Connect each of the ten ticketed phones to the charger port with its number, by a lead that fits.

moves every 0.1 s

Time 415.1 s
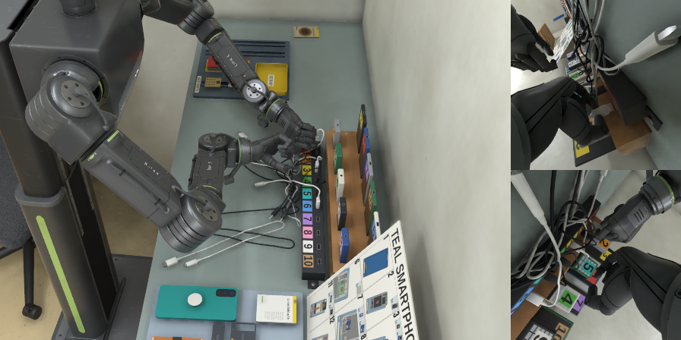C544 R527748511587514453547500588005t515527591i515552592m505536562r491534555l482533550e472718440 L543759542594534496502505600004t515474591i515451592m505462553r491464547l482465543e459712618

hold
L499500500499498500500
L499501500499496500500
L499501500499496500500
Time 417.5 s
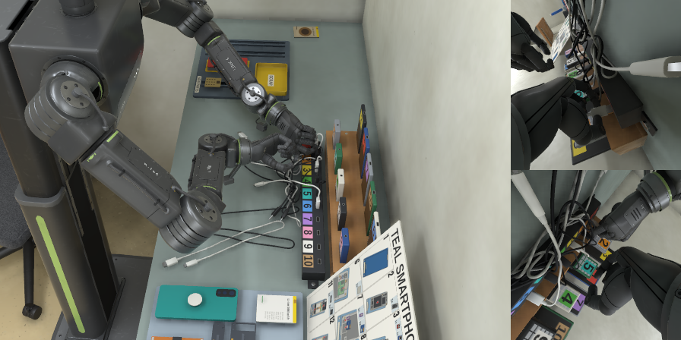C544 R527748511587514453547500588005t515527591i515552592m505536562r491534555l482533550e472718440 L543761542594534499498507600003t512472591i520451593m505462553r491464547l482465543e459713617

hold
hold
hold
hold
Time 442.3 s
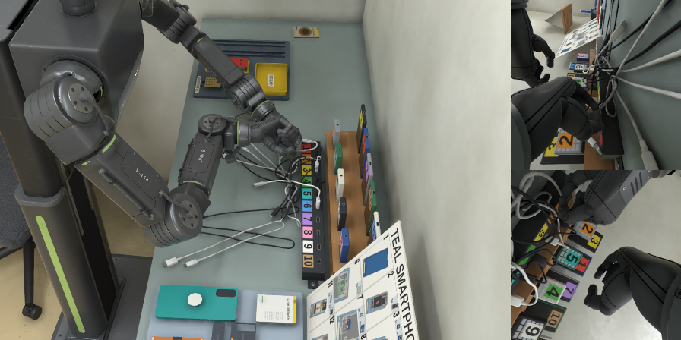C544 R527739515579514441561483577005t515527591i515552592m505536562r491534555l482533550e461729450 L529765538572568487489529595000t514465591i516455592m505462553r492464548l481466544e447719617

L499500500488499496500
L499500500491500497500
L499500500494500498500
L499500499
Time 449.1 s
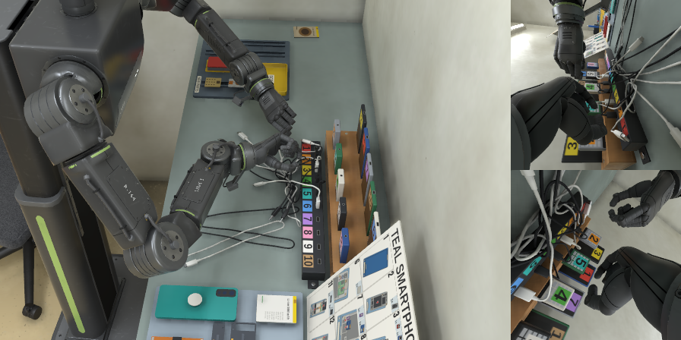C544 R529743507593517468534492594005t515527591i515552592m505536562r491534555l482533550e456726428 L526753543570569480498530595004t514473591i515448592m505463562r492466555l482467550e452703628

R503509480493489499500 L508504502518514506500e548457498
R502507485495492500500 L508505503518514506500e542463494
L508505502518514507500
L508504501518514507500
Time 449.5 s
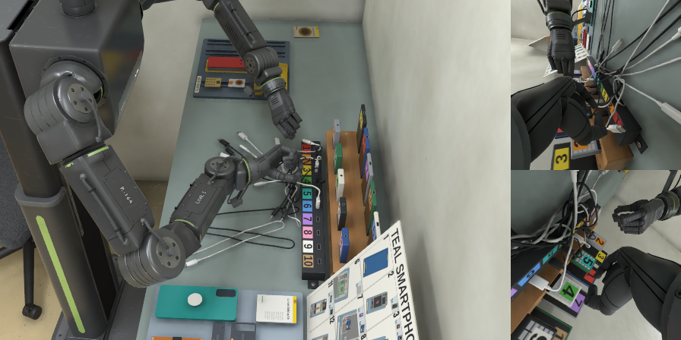C544 R531746501596514478523500597005t515527591i515552592m505536562r491534555l482533550e456722421 L529756545561578485513508599006t514474591i515447592m505463562r492466555l482467550e466690627

L507504499518515507500t500501500i499499500
L507504499518515507500
L508505498518515507500
L508505499518514506500
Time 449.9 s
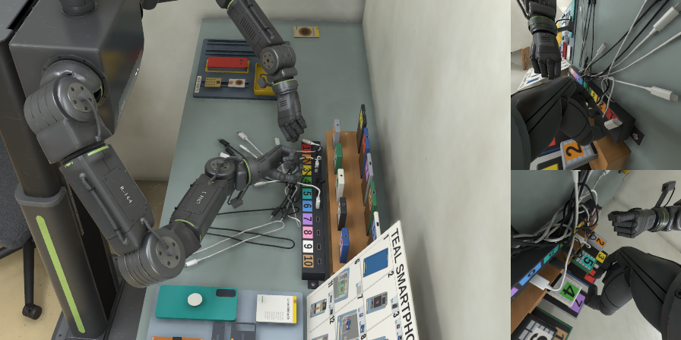C544 R531746501597514478522500597005t515527591i515552592m505536562r491534555l482533550e456721421 L531757545554584491528492596007t514474591i515446592m505463562r492466555l482467550e474688622

L508505499517514506500t500501500
L508505500516513506500
L507505500514511505500
L507506500512509504500
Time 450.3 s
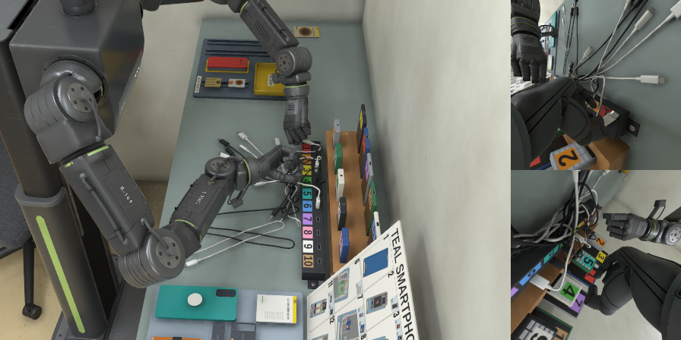C544 R531746501596514478522500597005t515527591i515552592m505536562r491534555l482533550e455722421 L534760545547588499544478587008t514475590i515446592m505463562r492466555l482467550e481688616

L506508499510507503500
L506510499507505502500
L506512500505504502500
L506511500
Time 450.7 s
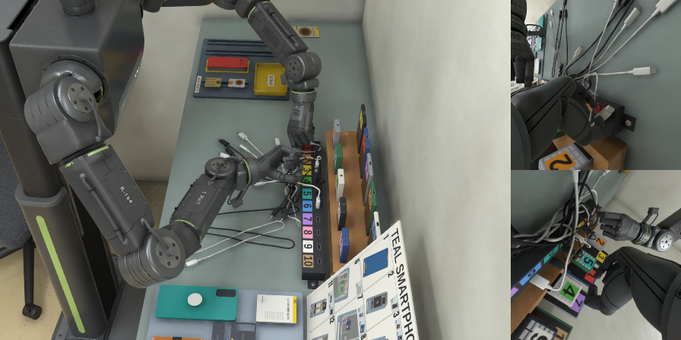C544 R531746501596514478522500597005t515527591i515552592m505536562r491534555l482533550e455722421 L536763545544590505552470580008t514475590i515446592m505463562r492466555l482467550e485689611

L505510500
hold
hold
hold
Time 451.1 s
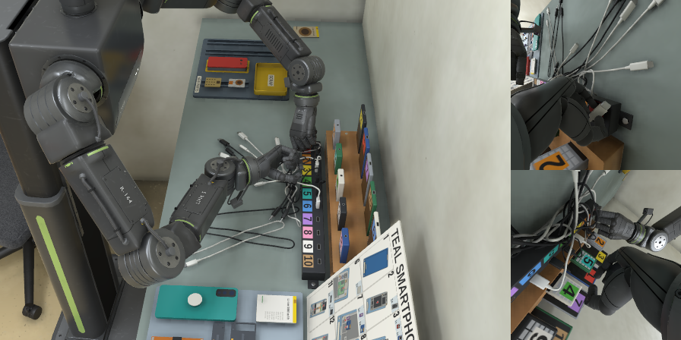C544 R530746501597514478522500597005t515527591i515552592m505536562r491534555l482533550e455721421 L538766545543590506553470579008t514475590i515446592m505463562r492466555l482467550e486690609

Lt500497500i500503500
Lt501495500i501505500
hold
Lt500497500i501505500
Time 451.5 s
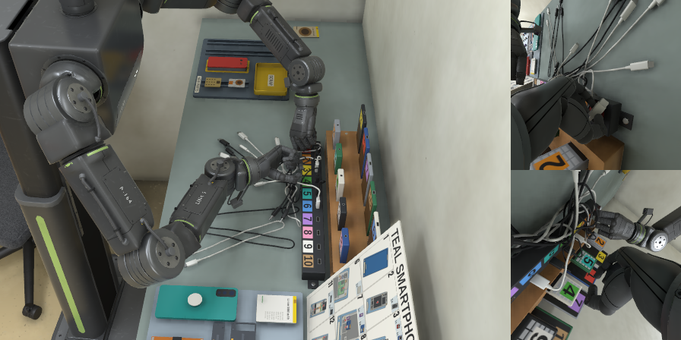C544 R530746501597514478522500597005t515527591i515552592m505536562r491534555l482533550e455722421 L538766545543590505553470579003t515472590i515449592m505463562r492466555l482467550e486690609

Li501506500
Lt500498500
Lt500501500i500502499
Lt501496498i501505497m500500499r500500499
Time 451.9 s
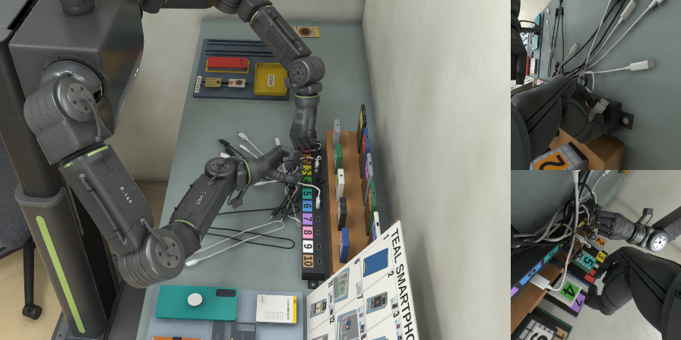C544 R531746501597514478522500597005t515527591i515552592m505536562r491534555l482533550e455722421 L538766545543590505553470579001t515471591i515452593m505463562r492466555l482467550e486690609

Lt501493496i502508495m500500497r500500497l500500498
Lt501491495i502509495l501500498
Lm500500497
Lm500500497r500500498l501499498
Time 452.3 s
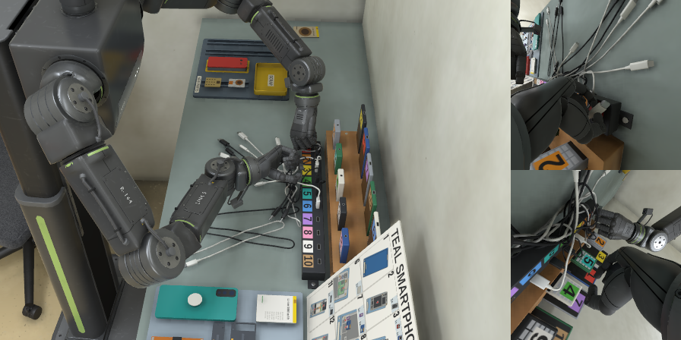C544 R531746501597514478522500597005t515527591i515552592m505536562r491534555l482533550e456722421 L538766545543590506553470579000t515470590i517454591m505463559r492466553l483467548e486690609

Lr500500498
Lm500500497r500500498l500500498
hold
Lm500500497r500500498l500500498
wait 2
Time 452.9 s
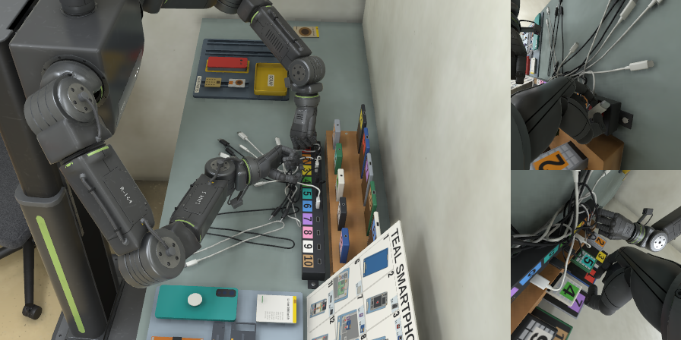C544 R531746501597514478522500597005t515527591i515552592m505536562r491534555l482533550e455722421 L538766545543590506553470579000t515470590i518455591m505463554r492467549l482466545e486690609

Lm500499498r500499498l500499498
R499499501
hold
hold
Lr499499499l500499500
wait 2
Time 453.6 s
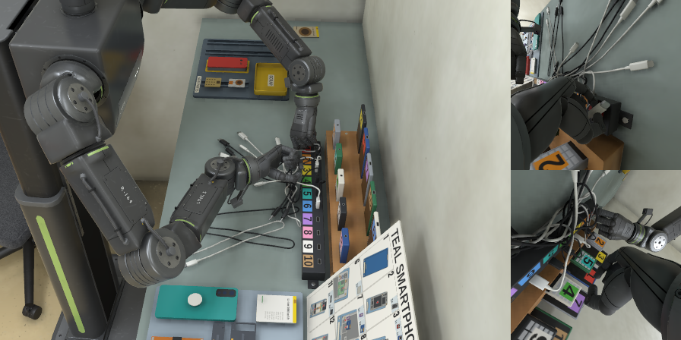C544 R531746501597514478522500597005t515527591i515552592m505536562r491534555l482533550e456722421 L538766545543590506553470579000t515470590i518455591m505462553r491465547l482465543e486690609

L497495501t501490495i500510495r500499500e501495502
L494490502t501489494i500510494
L488485501501497501500
L480483498501494503500
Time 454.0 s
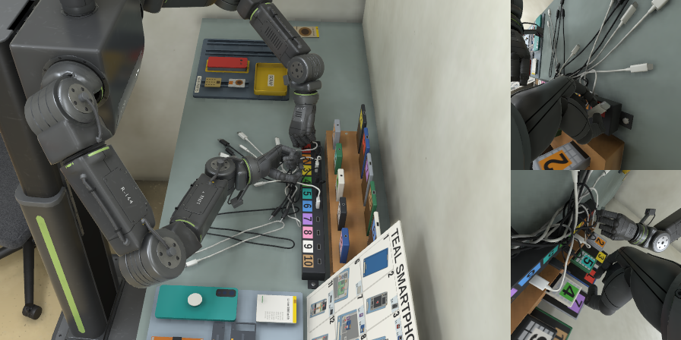C544 R531746501597514478522500597005t515527591i515552592m505536562r491534555l482533550e456722421 L537764546543590506552470580000t513469590i517455591m505462553r491464547l482465543e486688610

L469486494502489505500
L459491489502485508500
L451497485503482509500
L446501481504481509500
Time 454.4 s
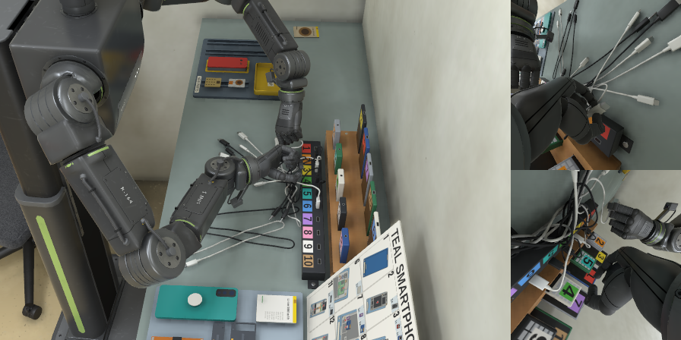C544 R531746501597514478522500597005t515527591i515552592m505536562r491534555l482533550e456722421 L525760543535593514542471586000t513469589i517455591m505462553r491464547l482465543e484686614

L441504478505481507500
L438506476505480505500
L436508475506480504500e502516490
L437509475506480503500e504520484
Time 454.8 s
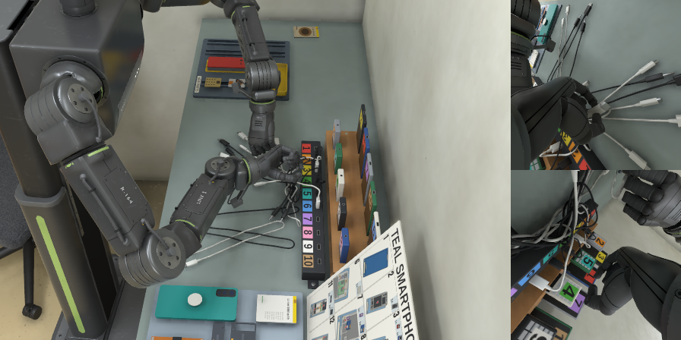C544 R531746501597514478522500597005t515527591i515552592m505536562r491534555l482533550e456722421 L505762536524593526525468591000t513469589i517455591m505462553r491464547l482465543e483690613

L439511475508481502500
L443513476510481501500
L451513478511482500500e510529465
L460514482510485499500e513521462
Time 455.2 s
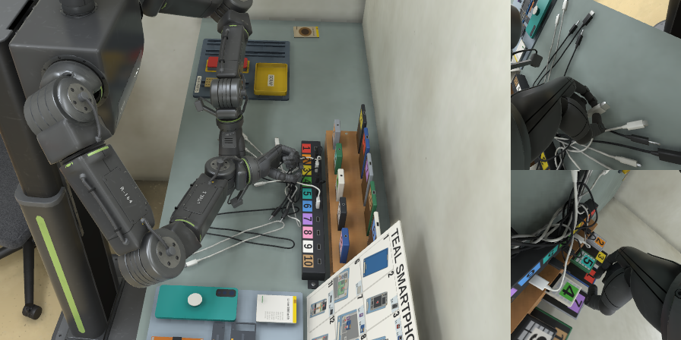C544 R531746501597514478522500597005t515527591i515552592m505536562r491534555l482533550e456722421 L486766529516590540506459591000t513469589i517455591m505462553r491464547l482465543e485699604

L472515487509489498500e514513465
L483516492509493496500e513508470
L491515496507496496500e510504476
L496512499506499496500e508501482
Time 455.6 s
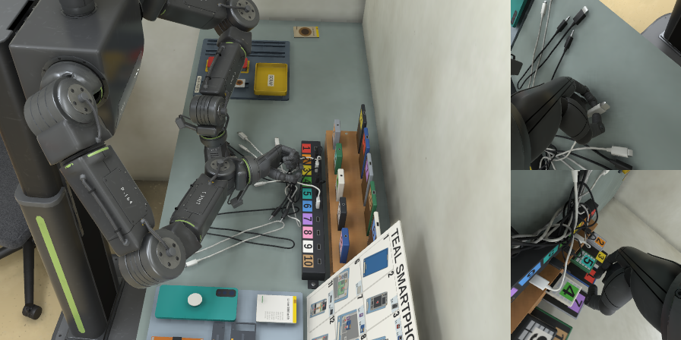C544 R531746501596514478522500597005t515527591i515552592m505536562r491534555l482533550e456722421 L479771526514585551495450586000t513469589i517455591m505462553r491464547l482465543e490703594

hold
L499503500
hold
hold
hold
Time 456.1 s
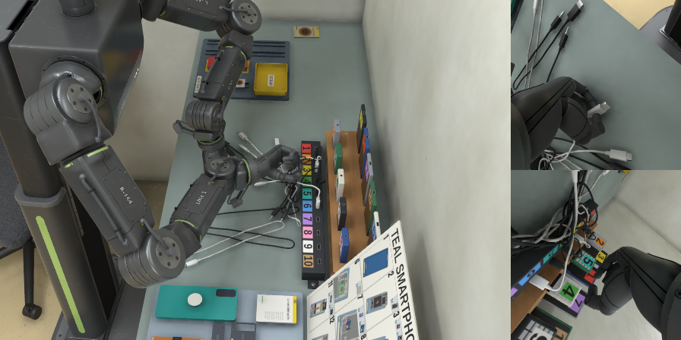C544 R530746501597514478522500597005t515527591i515552592m505536562r491534555l482533550e456722421 L479772526516583553494448585000t513470589i517456591m505462553r491464547l482465543e491702591

L496501502500501500500e501498500
L493500503498503500500e502494502
L488499504497505500500e502493503
L484499504496506500500e502493505
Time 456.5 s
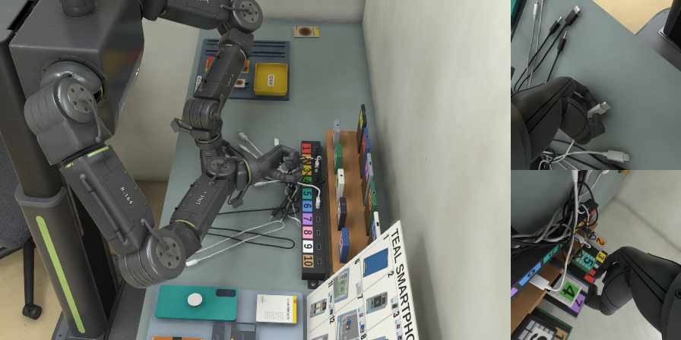C544 R531746501597514478522500597005t515527591i515552592m505536562r491534555l482533550e456722421 L477772526518585550497450586000t513470589i517455591m505462553r491464547l482465543e491701592

L484498504496506501500
L487497503496505501500
L491497502
L495498501499502500500
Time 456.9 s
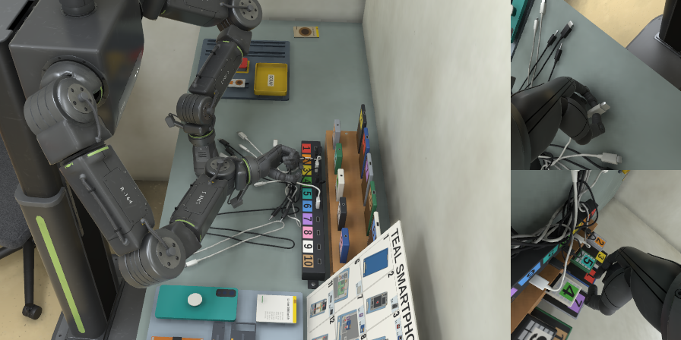C544 R531746501597514478522500597005t515527591i515552592m505536562r491534555l482533550e456722421 L473772527520587546501453588000t513470589i517455591m505462553r491464547l482465543e491700594

hold
hold
hold
hold
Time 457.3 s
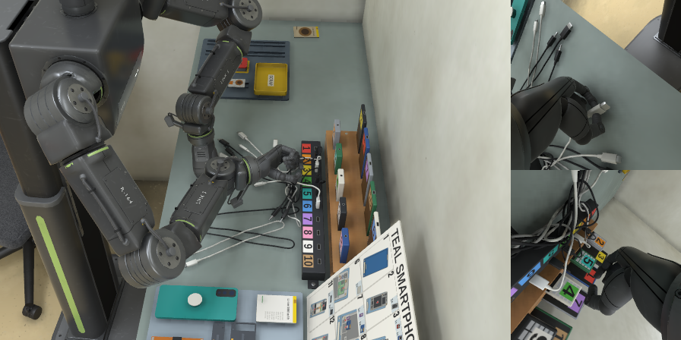C544 R531746501597514478522500597005t515527591i515552592m505536562r491534555l482533550e456722421 L473772527520587546502453588000t513470589i517455591m505462553r491464547l482465543e491700594

L499500500
hold
hold
L499500500
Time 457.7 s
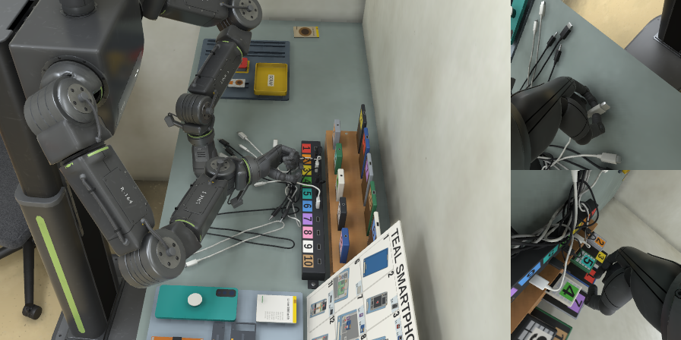C544 R531746501597514478522500597005t515527591i515552592m505536562r491534555l482533550e456722421 L473772527520587546502453588000t513470589i517455591m505462553r491464547l482465543e491700594

hold
hold
hold
hold
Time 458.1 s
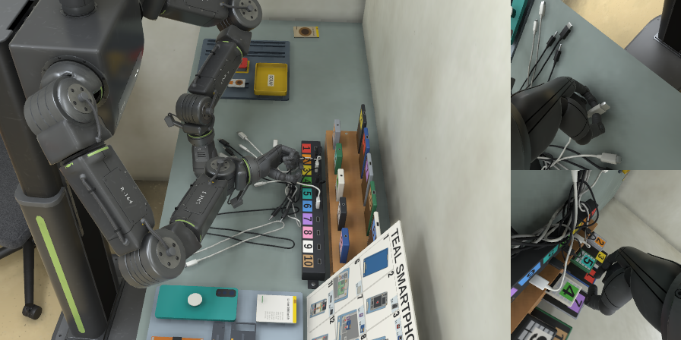C544 R531746501597514478522500597005t515527591i515552592m505536562r491534555l482533550e456722421 L473772527520587546502453588000t513470589i517455591m505462553r491464547l482465543e491700594

hold
hold
hold
hold
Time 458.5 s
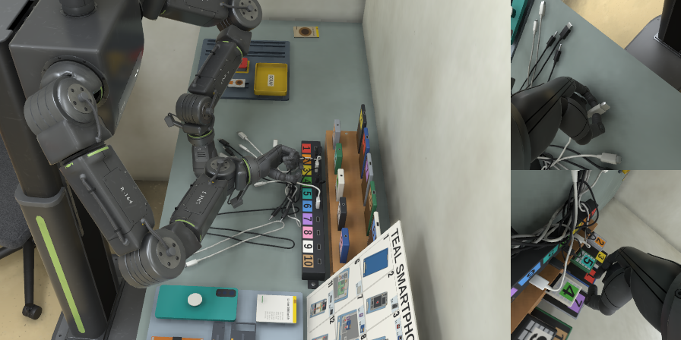C544 R531746501597514478522500597005t515527591i515552592m505536562r491534555l482533550e456722421 L473772527520587546502453588000t513470589i517455591m505462553r491464547l482465543e491700594

hold
hold
Lt504488495i501510494
hold
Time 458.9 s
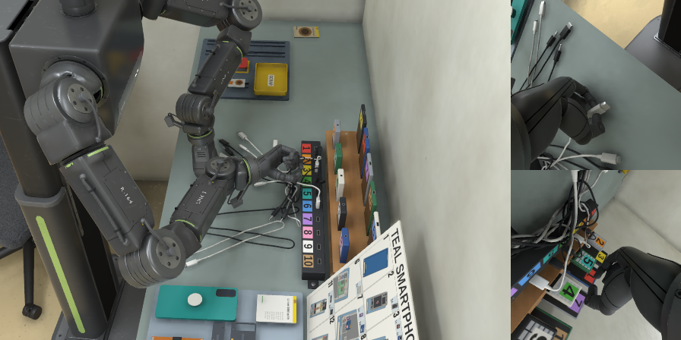C544 R531746501597514478522500597005t515527591i515552592m505536562r491534555l482533550e456722421 L473772527520587546502453588000t513470590i516455591m505462553r491464547l482465543e491700594

hold
hold
hold
L500501500499500500500
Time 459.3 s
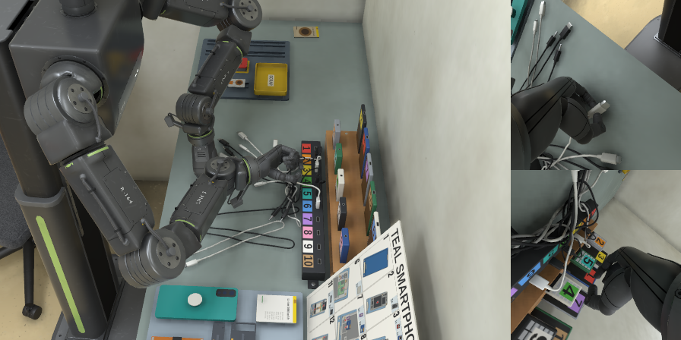C544 R531746501597514478522500597005t515527591i515552592m505536562r491534555l482533550e456722421 L473772527520587546502453588000t514470590i516455592m505462553r491464547l482465543e491700594

L501501501497500501500
L502502501496500501500
L503502501496500501500
L502503500496500501500
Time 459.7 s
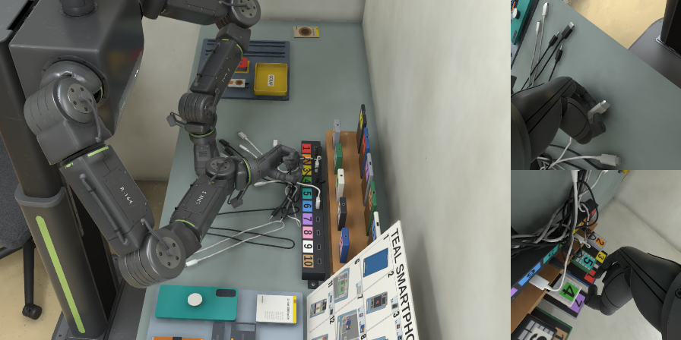C544 R531746501597514478522500597005t515527591i515552592m505536562r491534555l482533550e456722421 L474773527519588543503456590000t514470590i516455592m505462553r491464547l482465543e490700596

L502503500496500501500t502491496i502508495
L501501499494500501500t500497499i500503499
L501500499492500500500t500501500i500499500
L500500499488501500500t500501500i499498500
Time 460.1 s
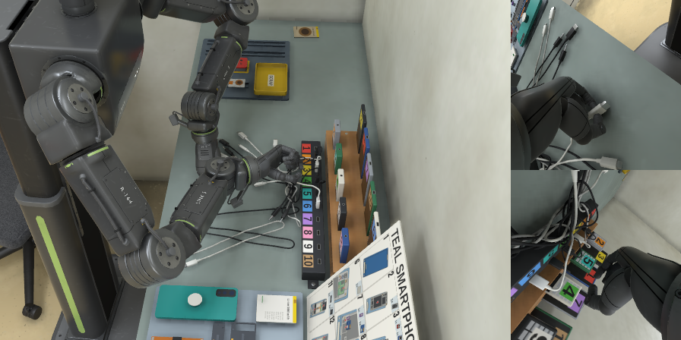C544 R531746501597514478522500597005t515527591i515552592m505536562r491534555l482533550e456722421 L474773527518592536503463593001t514471591i516454592m505462553r491464547l482465543e489699599

L500500500486501500500t501501499i500498499
L499500499483501501500t501502499i500498499
L499499499481501501500t500506501i499493500m500500502r500501501l500501501
L499499499480501501500t499511501i498488500m500501505r500502503l500500502
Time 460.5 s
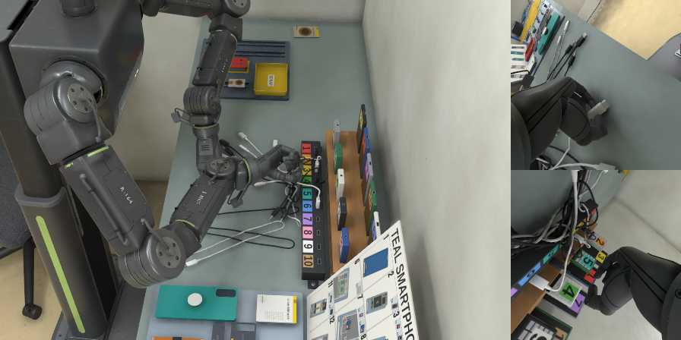C544 R531746501597514478522500597005t515527591i515552592m505536562r491534555l482533550e456722421 L474773526518597518504481598007t514475591i515449591m505462553r492465548l482465543e483699607

L499499499481501501500t500508501i499490500m500502506r500501505l500501503
L499495500486500501500t500503500m500501506l501502505
L499491500i500499500m500500505r500500502
L500487500497500503500r500500502l500500502
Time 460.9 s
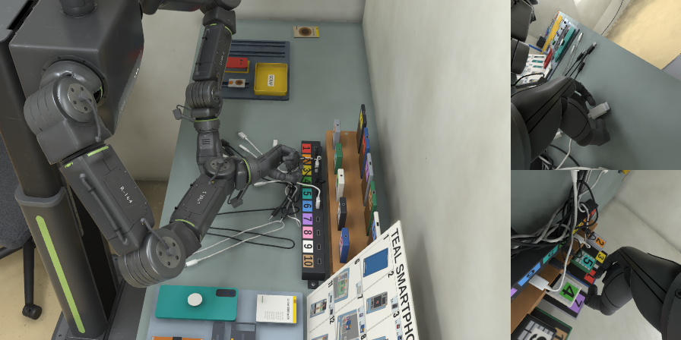C544 R531746501597514478522500597005t515527591i515552592m505536562r491534555l482533550e456722421 L474772525517599503505496600015t514480591i514441591m505464561r492466552l482467548e478698614

L502487499499500505500l500500502
L504489499500500508500m500500501r500500502
L505492499500500510500r500500502e515481494
L506495499500500513500e520477490
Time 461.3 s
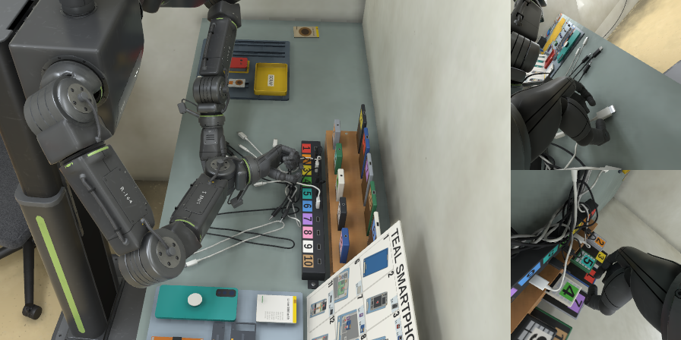C544 R531746501597514478522500597005t515527591i515552592m505536562r491534555l482533550e456722421 L475768525508600502505497600015t514480591i514441591m505464562r492466554l482467550e480693614

L508497499500500516500t500499500i500501500
L510498499500500520500e528468480
L513499499501499522500e528468477
L515499499501499523500e522478478
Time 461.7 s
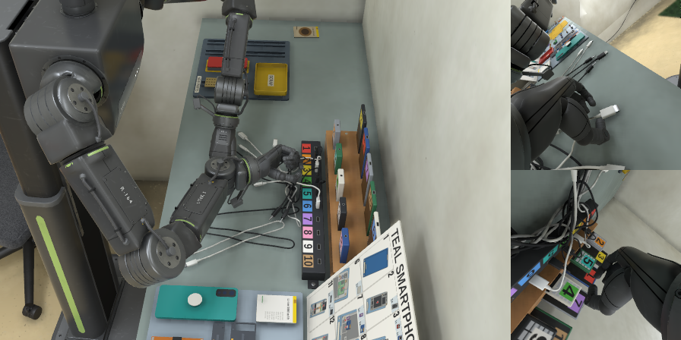C544 R531746501596514478522500597005t515527591i515552592m505536562r491534555l482533550e456722421 L478768525486599503506498600014t514479591i514442591m505464562r492466555l482467550e488684609

L516499499500498523500e511494486
L513498498499499521500
L509498498499499518500
L504498498499500512500
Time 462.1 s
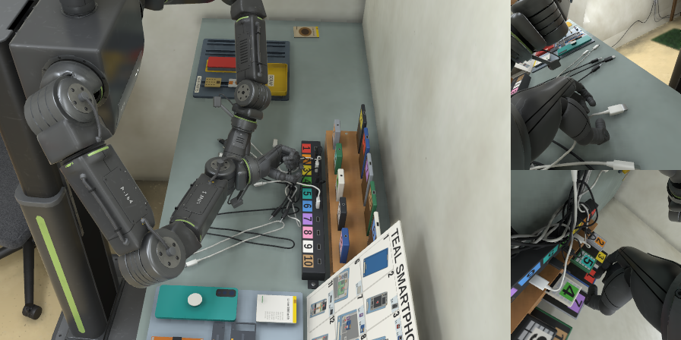C544 R531746501597514478522500597005t515527591i515552592m505536562r491534555l482533550e456722421 L482768525464593502505499600014t514479591i514442591m505464562r492466555l482467550e491684606

hold
hold
hold
hold
L495500500500503500500
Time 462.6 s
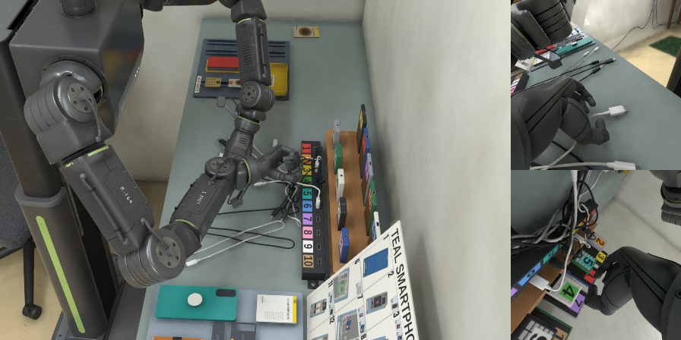C544 R531746501597514478522500597005t515527591i515552592m505536562r491534555l482533550e456722421 L482768524461592502505500600014t514479591i514442591m505464562r492466555l482467550e490685606

L491501499500507500500
L486503498500511500500t500497499i500503499
L483505498500513500500t500499499i500501500
L484509498500513500500t500498499i500502499
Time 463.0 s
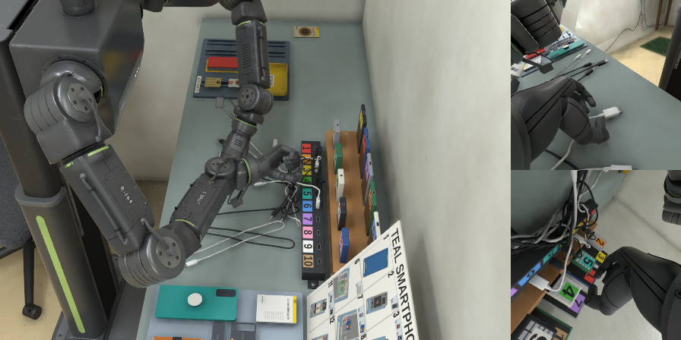C544 R531746501597514478522500597005t515527591i515552592m505536562r491534555l482533550e456722421 L479769524461592506515500599011t514478590i514444591m505464562r492466555l482467550e491687604

L486512498500511500500t500501500i500499500
L491514499500507500500t500500501
L494513500i500499501
L497511500
